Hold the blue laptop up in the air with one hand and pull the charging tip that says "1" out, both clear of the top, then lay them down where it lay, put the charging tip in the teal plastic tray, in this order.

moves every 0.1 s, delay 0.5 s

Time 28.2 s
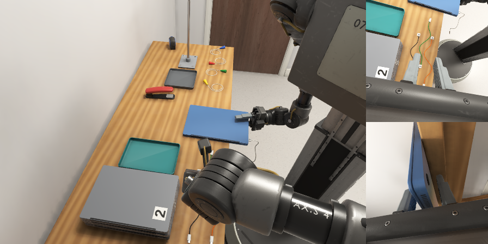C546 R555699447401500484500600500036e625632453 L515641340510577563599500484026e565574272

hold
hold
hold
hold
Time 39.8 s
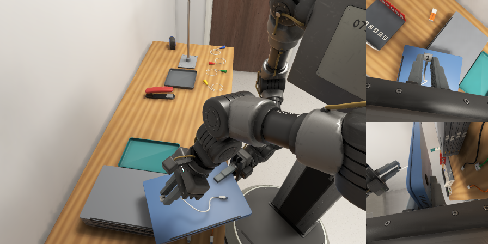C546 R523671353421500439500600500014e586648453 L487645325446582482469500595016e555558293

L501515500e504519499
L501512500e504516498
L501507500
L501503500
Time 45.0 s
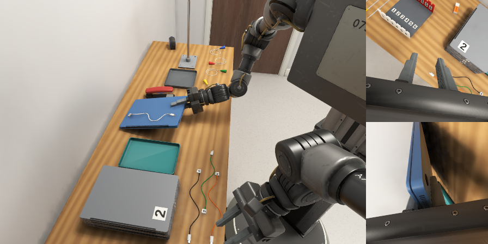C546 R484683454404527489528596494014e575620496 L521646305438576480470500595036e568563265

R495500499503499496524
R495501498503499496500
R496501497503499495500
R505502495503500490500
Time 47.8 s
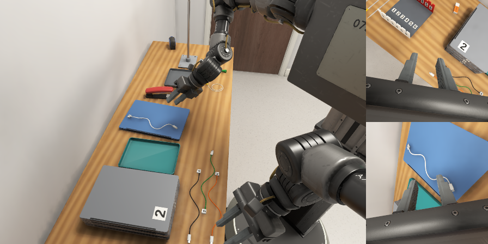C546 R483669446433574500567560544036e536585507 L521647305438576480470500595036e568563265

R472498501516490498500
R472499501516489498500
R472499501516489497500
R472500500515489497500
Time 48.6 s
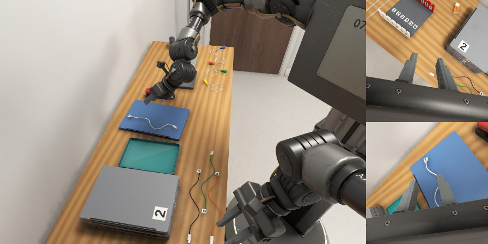C546 R459668447435574514549528582036e520586498 L521646305438576480470500595036e568563265

R489527502
R496518501
hold
R501500500
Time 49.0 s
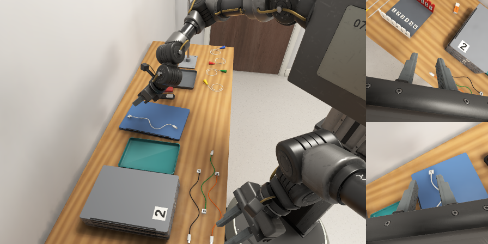C546 R447670447435573520537507593036e518594492 L521646305438576480470500595036e568563265

hold
hold
hold
hold
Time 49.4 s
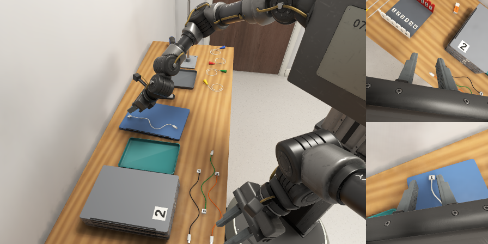C546 R441680448434572523532500595036e517601488 L521646305438576480470500595036e568563265

R500501500
hold
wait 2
R494513505500499500497
R487525509
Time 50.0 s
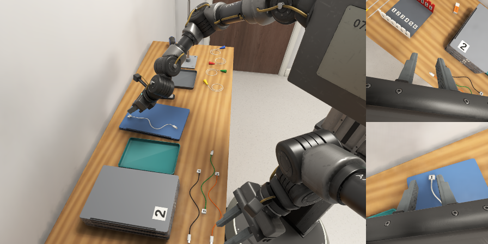C546 R441680448434572523532500595036e517601488 L521646305438576480470500595036e568563265

R485529511
R487526509
R492521505
R496515502
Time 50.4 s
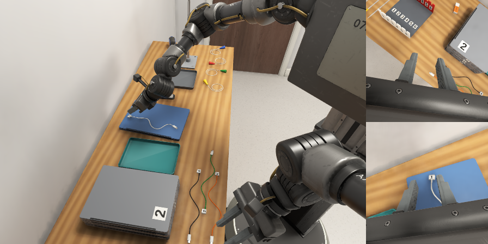C546 R441680448434572523533500595036e517601488 L521646305438576480470500595036e568563265

R498507501
hold
hold
R500500500500500500467
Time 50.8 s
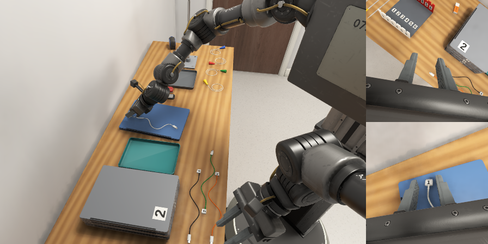C546 R435691452434572522532500595033e517606484 L521646305438576480470500595036e568563265

hold
hold
hold
hold
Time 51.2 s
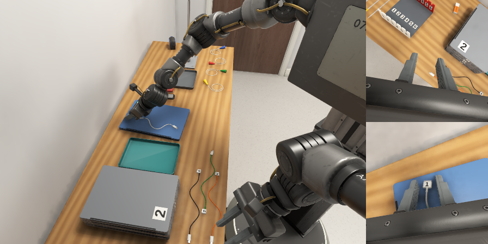C546 R434695452434572522532500595033e517609482 L521646305438576480470500595036e568563265

hold
hold
hold
Re505505500
R501500499e512513499
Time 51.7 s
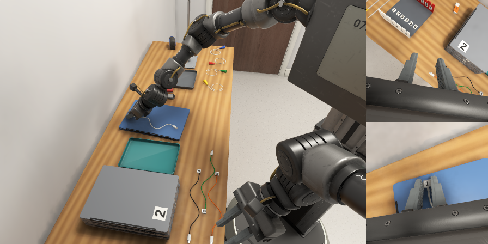C546 R434695452434572522532500595016e517609482 L521646305438576480470500595036e568563265

Re518519498
Re521523496
Re521524495
Re521524492
Re521525489
Re521525487
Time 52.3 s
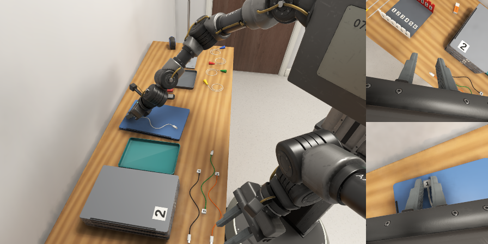C546 R434695452434572522532500595016e519611482 L521646305438576481470500595036e568563265

R500499500e521525484
Re519524481
Re518524479
R500500500e517523477
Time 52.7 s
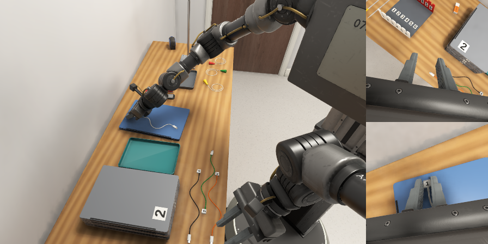C546 R434695452434572522532500595016e528621480 L521646305438576480470500595036e568563265

Re516522475
Re514521472
R501496500e512517475
R502484499e509509488
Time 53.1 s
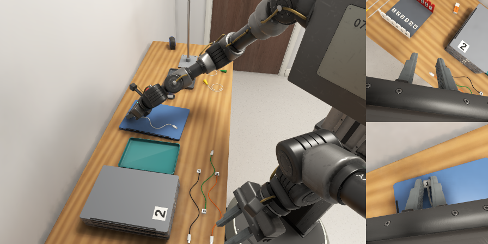C546 R434695452434572522532500595016e536631474 L521646305438576480470500595036e568563265

R505470498e508502502
R513458496e512499510
R520451494e515499510
R524449492e515500507
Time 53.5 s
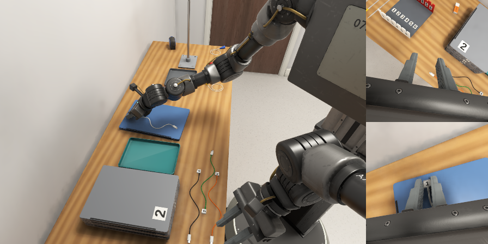C546 R434695452434572522532500595016e543640464 L521646305438576480470500595036e568563265

R524449491e513503501
R523450491e510506492
R523451490
R523452487
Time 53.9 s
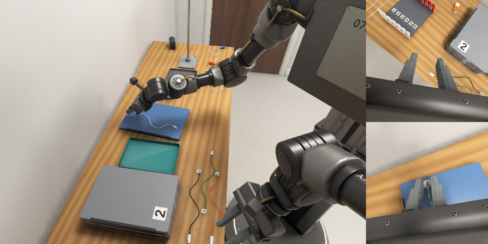C546 R437684451434572522532500595016e548642462 L521647305438576480470500595036e568563265

R523456481500498500500e499511473
R522463473500496500500e496508477
R520471465500494500500e494504484
R517479459500492500500e493502488
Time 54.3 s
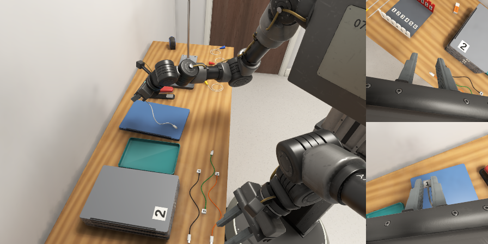C546 R447663448434572522531500595016e553644463 L521646305438576480470500595036e568563265

R515486455500491499500e493502487
R513491454500490499500e493502487
R513493452500490500500e493503485
R513495452500490500500e493503483
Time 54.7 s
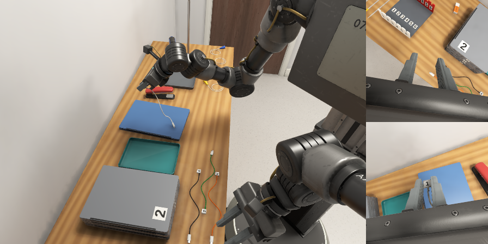C546 R456645441433572520529500596016e554648452 L521647305438576480470500595036e568563265

R512496453499490500500
R511498453499490500500
R508505458500491500500
R499519473500494500500
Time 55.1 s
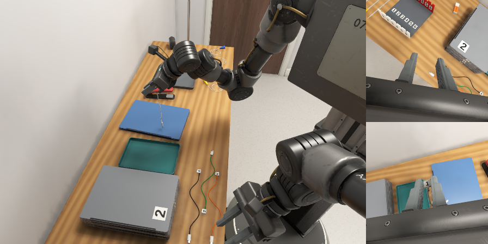C546 R463638424431572512517500598016e552649448 L521646305438576480470500595036e568563265

R490534488
R485542498499498499500
R483544502
R483541502
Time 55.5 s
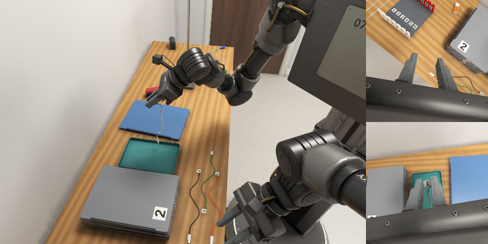C546 R468637405430571503504500600016e549649441 L521646305438576480470500595036e568563265

R484538501
R486538500
R486537503
R486537505e460457515
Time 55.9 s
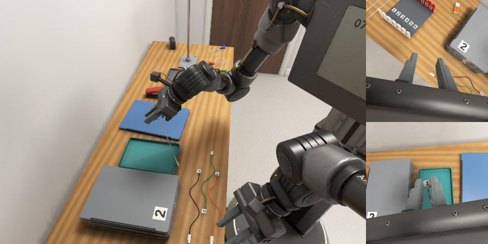C546 R465648397430571499498499600016e546647448 L521646305438576481470500595036e568563265

R486538505e476476503
R486541505e484489495
R487539505
R490536504
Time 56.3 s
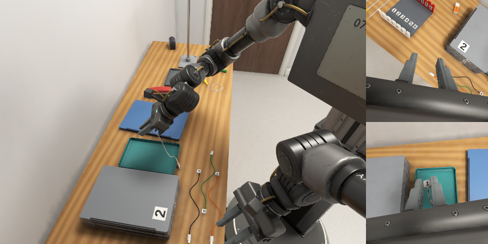C546 R459663397430571499498499600016e525628469 L521646305438576480470500595036e568563265

R493531502
R496528501
R498522501
R499516501
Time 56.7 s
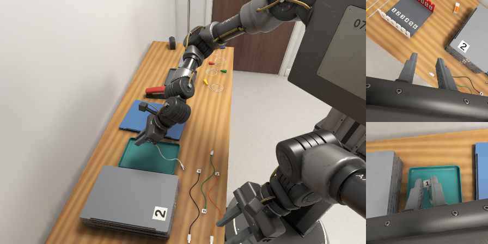C546 R453679399431572498498500600016e512616471 L521646305438576480470500595036e568563265

R499509501
R500504500
hold
hold
